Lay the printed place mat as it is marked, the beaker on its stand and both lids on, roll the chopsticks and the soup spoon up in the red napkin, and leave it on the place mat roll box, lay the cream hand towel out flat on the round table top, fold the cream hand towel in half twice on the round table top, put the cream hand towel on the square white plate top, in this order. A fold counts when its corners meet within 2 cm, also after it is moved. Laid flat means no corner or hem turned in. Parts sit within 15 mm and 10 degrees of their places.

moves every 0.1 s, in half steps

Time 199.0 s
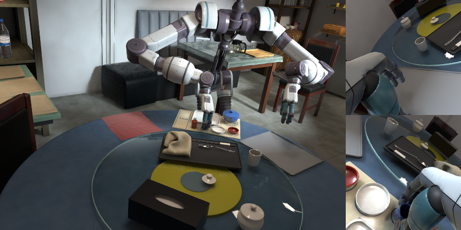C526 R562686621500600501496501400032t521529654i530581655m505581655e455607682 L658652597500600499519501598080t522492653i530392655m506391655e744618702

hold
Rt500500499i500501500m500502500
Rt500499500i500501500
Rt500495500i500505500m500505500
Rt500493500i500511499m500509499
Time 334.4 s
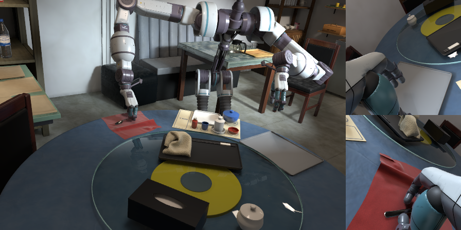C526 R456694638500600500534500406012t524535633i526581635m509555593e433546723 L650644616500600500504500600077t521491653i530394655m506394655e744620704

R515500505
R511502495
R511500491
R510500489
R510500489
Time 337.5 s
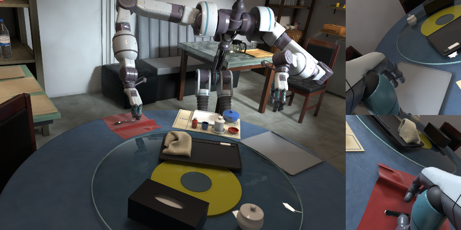C526 R462690633500600500534500406017t524532633i525585635m509555593e432546724 L650644616500600500504500600077t521491653i530394655m506394655e744620704

R501488502
hold
hold
hold
R502494499
R506488498
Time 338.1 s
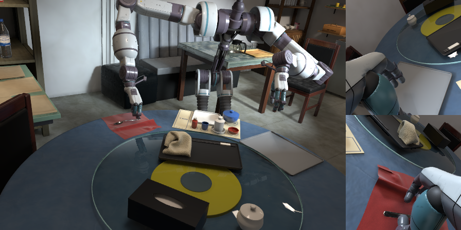C526 R462688633500600500534500406017t524532633i525585635m509555593e433544724 L650644616500600500504500600077t521491653i530394655m506394655e744620704

R512476500
R517466501
R525454498
R536450496
R545452492500502500500
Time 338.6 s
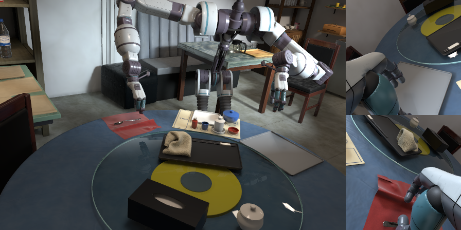C526 R467679632500600500534500406017t524532633i525585635m509555593e433540728 L650644616500600500504500600077t521491653i530394655m506394655e744620704

R552456485500506500500
R564466477500508500500
R573474469500508500500
R580482462500510500500
R585486459500512500500
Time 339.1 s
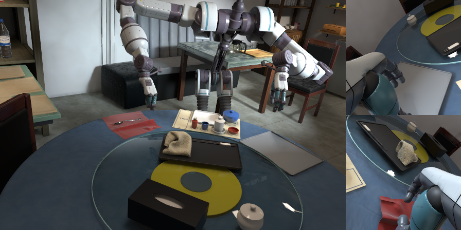C526 R482671628500600500529500404017t524532633i525585635m509555593e431548731 L650644616500600500504500600077t521491653i530394655m506394655e744620704

R587490458500512500500
R587490458497512499500
R587488458497512499500
R586488456500512500500
R587490458500512500500
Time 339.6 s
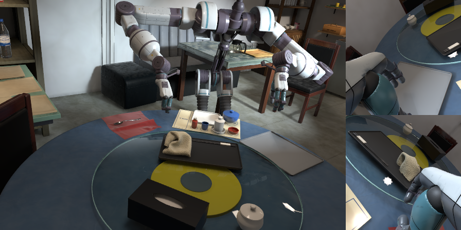C526 R506667616500600500517500401017t524532633i525585635m509555593e432563719 L650644616500600500504500600077t521491653i530394655m506394655e744620704

R589490456500512500500
R587490458498510501500
R584492457498510501500
R580496455500510500500
R576498452500510500500
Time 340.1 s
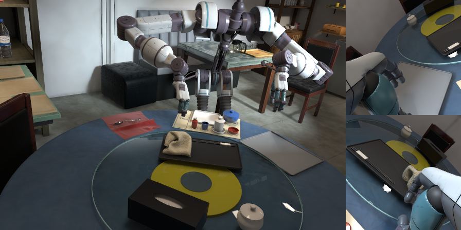C526 R527665605500600500507500400017t524532633i525585635m509555593e438581702 L650644616500600500504500600077t521491653i530394655m506394655e744620704

R573504450498510501500
R570508450498510501500e547558426
R568512446500508500500
R564512444500508500500
R563514447498508501500
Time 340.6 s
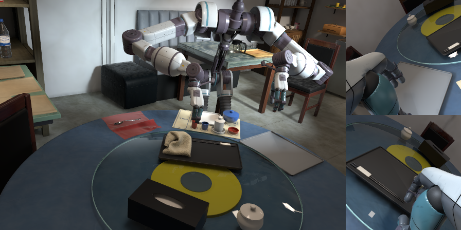C526 R545667591500600501499501400017t524532633i525585635m509555593e450596683 L650644616500600500504500600077t521491653i530394655m506394655e744620704

R563512447498508501500
R565514446498508501500
R562514445498508501500e563538440
R560514449498506501500e559530445
R554516455500506500500
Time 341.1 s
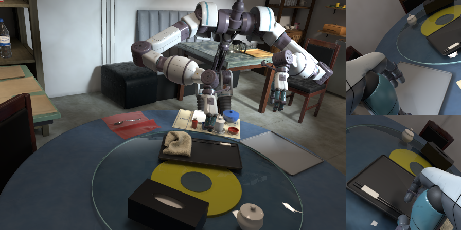C526 R561671578500600500493500400017t524532633i525585635m509555593e466607668 L650644616500600500504500600077t521491653i530394655m506394655e744620704

R545520463500506500500
R536524472
R525526479497502499500
R516528487
R512526492
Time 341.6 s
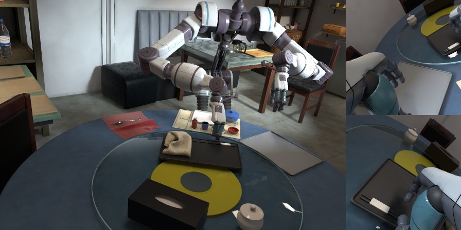C526 R569677571500600500489500401017t524532633i525585635m509555593e476613662 L650644616500600500504500600077t521491653i530394655m506394655e744620704

R508522495
R505514497
R502510499
hold
R500502500
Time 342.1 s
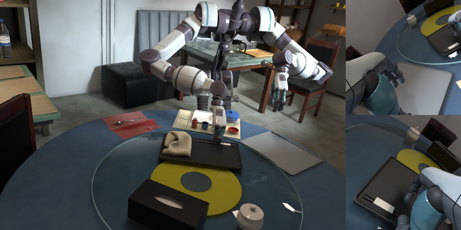C526 R571681570500600500489500401017t524532633i525585635m509555593e477615662 L650644616500600500504500600077t521491653i530394655m506394655e744620704

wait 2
R502502499t500503500i500496500
Rt500505500i500495500
R502506499
R502506499t500501499i500499499m500500499
R503508498t500497500i500499500m500499500
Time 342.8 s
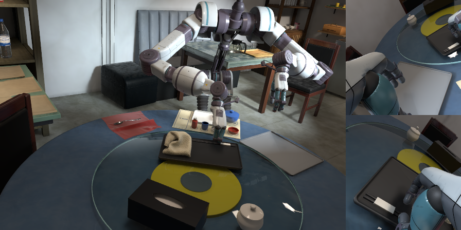C526 R571681570500600500489500401010t524537633i526580635m509555593e478616662 L650644616500600500504500600077t521491653i530394655m506394655e744620704

R503508498t500501500i500499500m500499500
R504510499t500499500i500498500
R503510501i500499500m500501500
R502508499t500499500m500501500
R500508500t500502500i500498500m500500498
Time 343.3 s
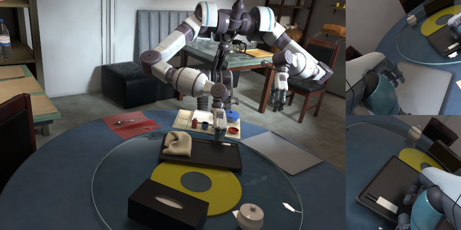C526 R572684569500600500489500401011t524535633i526579635m509554593e479617661 L650644616500600500504500600077t521491653i530394655m506394655e744620704

R500508500t500501500i500500501m500500501e501496497
R500510500i500499500m500500501
R499506498t500501500i500501500
R500506500
hold
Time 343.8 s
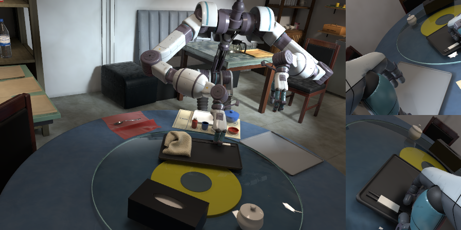C526 R572685569500600500490500401009t524537633i526579635m509554593e479617661 L650644616500600500504500600077t521491653i530394655m506394655e744620704

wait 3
R500502500
R500504500
R500504500
R500504500t500500501
hold
hold
R499502498
R498502497
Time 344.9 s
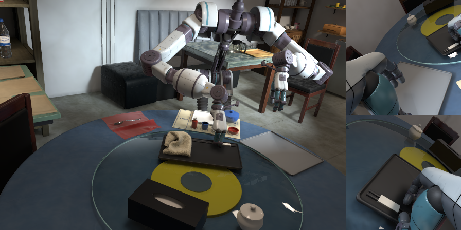C526 R572686569500600500489500401008t524538633i526579635m509554593e479617661 L650644616500600500504500600077t521491653i530394655m506394655e744620704

R498502494
R499502491
R501502490
R499502491t501499501
R499500491
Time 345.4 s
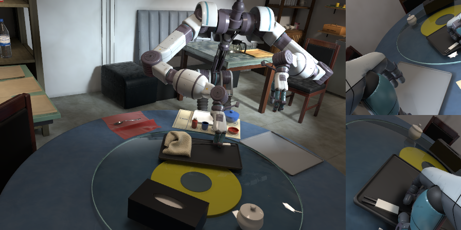C526 R571686567500600500489500401009t524537634i526579635m509554593e480617661 L650644616500600500504500600077t521491653i530394655m506394655e744620704

R499500491
R500502493
R500502493t500501499
Rt499501499
hold
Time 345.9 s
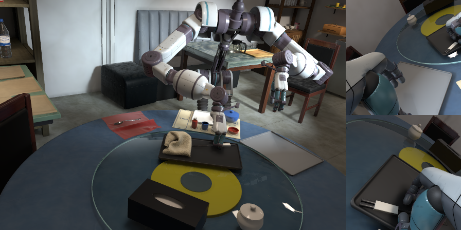C526 R571686566500600500489500401009t524537633i526579635m509554593e481617660 L650644616500600500504500600077t521491653i530394655m506394655e744620704

hold
hold
R500502500
hold
R500504500
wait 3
R500504500
hold
Rt501499500
hold
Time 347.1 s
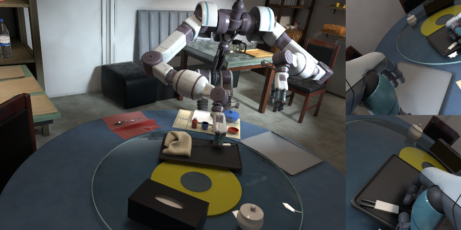C526 R571687566500600500489500401008t524538633i526579635m509554593e481617660 L650644616500600500504500600077t521491653i530394655m506394655e744620704

R500504500
Rt501499501
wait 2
Rt500503500i500496500
Rt500504500i500495500
Rt500504500i501495500
Rt500503500i501495500
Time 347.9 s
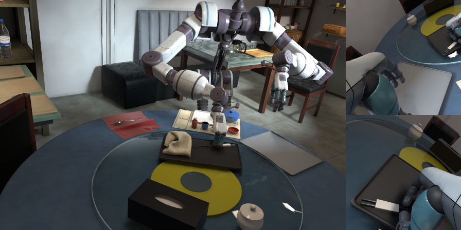C526 R571687566500600500490500401002t524541633i527574635m509554593e481617660 L650644616500600500504500600077t521491653i530394655m506394655e744620704

Rt500503500i501495500
Ri500495500
Rt500504500i500495500
Rt500500499i500499499m500500499
Rt501503498i501498498m500500497
